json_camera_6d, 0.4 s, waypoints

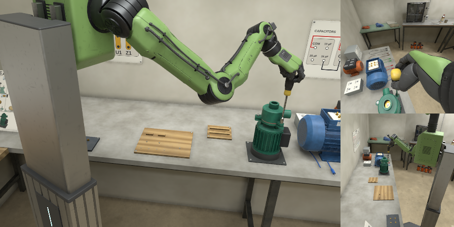R 454 -140 1125, 31 54 78, 74 38 -56, 27, tips 15 26 124, 24 66 125, 7 68 125, -10 43 56. Base. Camera 767, 2 -89 -46
{"arm": {"position": [0.454, -0.140, 1.125], "rotation": [0.599, -0.750, 0.281, 0.737, 0.380, -0.559], "gripper": 0.027, "thumb": [0.015, 0.026, 0.124], "index": [0.024, 0.066, 0.125], "middle": [0.007, 0.068, 0.125], "ring": [-0.010, 0.043, 0.056]}, "base": [0.000, 0.000, 0.000]}

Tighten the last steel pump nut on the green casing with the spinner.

{"arm": {"position": [0.456, -0.140, 1.128], "rotation": [0.596, -0.757, 0.268, 0.736, 0.381, -0.560], "gripper": 0.012, "thumb": [0.018, 0.042, 0.120], "index": [0.023, 0.060, 0.124], "middle": [0.006, 0.061, 0.124], "ring": [-0.010, 0.043, 0.056]}, "base": [0.000, 0.000, 0.000]}
